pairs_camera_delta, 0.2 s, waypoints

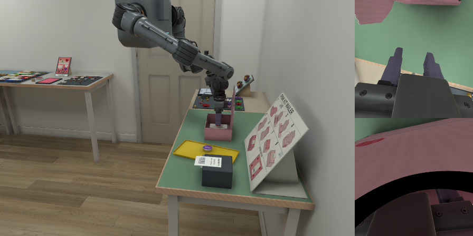R 228 15 1459, 1 93 37, -17 36 -91, 64. L 245 -139 1564, 31 93 18, -89 22 40, 40. Base. Camera 605, -1 -93 -37

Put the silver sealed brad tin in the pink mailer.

R: position x=-5 y=-37 z=-18 rotation rx=+0.2 ry=-0.3 rz=+0.1 | L: position x=+0 y=+0 z=-1
